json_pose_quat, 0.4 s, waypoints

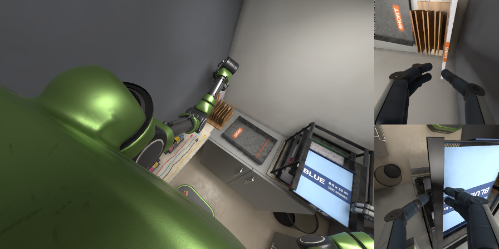R 586 -501 264, 13 39 -91, -12 92 38, 30, tips 0 -24 145, 12 23 146, -12 23 147. L 763 369 320, 36 -10 -93, -2 99 -11, 17, tips 0 18 145, 12 -17 146, -12 -17 146. Base. Camera 87 49 922, 39 38 -84, 70 -72 0
{"right": {"position": [0.586, -0.501, 0.264], "rotation": [0.077, -0.046, 0.976, 0.197], "gripper": 0.030, "thumb": [0.000, -0.024, 0.145], "index": [0.012, 0.023, 0.146], "middle": [-0.012, 0.023, 0.147]}, "left": {"position": [0.763, 0.369, 0.320], "rotation": [0.184, -0.022, 0.981, -0.053], "gripper": 0.017, "thumb": [0.000, 0.018, 0.145], "index": [0.012, -0.017, 0.146], "middle": [-0.012, -0.017, 0.146]}, "base": [0.000, 0.000, 0.000]}

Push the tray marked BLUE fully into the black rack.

{"right": {"position": [0.585, -0.502, 0.263], "gripper": 0.029, "middle": [-0.012, 0.022, 0.147]}, "left": {"position": [0.769, 0.386, 0.321], "rotation": [0.186, -0.022, 0.981, -0.045], "index": [0.012, -0.016, 0.145]}}
